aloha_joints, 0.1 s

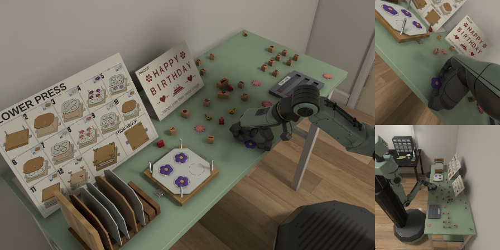R joints -50 -5 134 -21 -96 22, 382 271 -2, 3 -4 -100, 95 32 2, 26, tips 22 25 129, 22 88 130, 7 53 89, -14 48 80. Torso joints 535. Base. Camera -67 930 823, 55 -47 -69, -66 -75 -1
[-0.875, -0.095, 2.346, -0.360, -1.671, 0.386, 0.23, 0.022, 0.025, 0.129, 0.022, 0.088, 0.130, 0.007, 0.053, 0.089, -0.014, 0.048, 0.080, 0.535, 0.000, 0.000, 0.000]

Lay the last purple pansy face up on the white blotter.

[-0.876, -0.096, 2.345, -0.361, -1.670, 0.386, 0.17, 0.022, 0.030, 0.129, 0.022, 0.084, 0.131, 0.008, 0.053, 0.089, -0.014, 0.048, 0.079, 0.535, 0.000, 0.000, 0.000]
